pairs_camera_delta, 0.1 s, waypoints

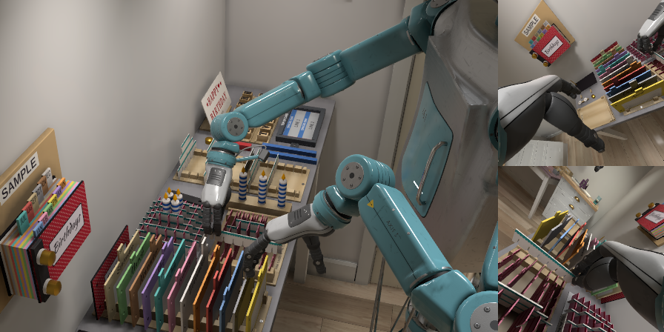R -73 136 1394, -7 88 48, -29 44 -85, 0, tips 15 41 125, 24 53 126, 6 54 125. L 62 169 1068, -3 82 57, 100 2 2, 96, tips 15 12 123, 21 -106 124, 4 -106 125. Base. Camera 1016, 3 -82 -57

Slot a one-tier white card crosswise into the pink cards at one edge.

R: position x=-1 y=+16 z=+13 rotation rx=+0.2 ry=-1.6 rz=-0.6 thumb thumb_x=+1 thumb_y=+10 thumb_z=-3 index index_x=-1 index_y=-5 index_z=-2 middle middle_x=+0 middle_y=-4 middle_z=-2 | L: position x=+0 y=+0 z=+0 | base forward=+0 left=+1 turn_left=+0.0
